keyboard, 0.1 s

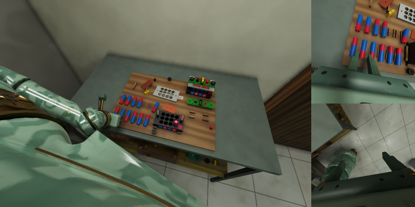R 526 463 -54, 0 100 0, 84 0 -54, 110. L -185 554 313, 15 83 54, 96 0 -26, 25. Base. Head 32 55. Camera 608, 0 82 58, 100 0 0

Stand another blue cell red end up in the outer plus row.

-
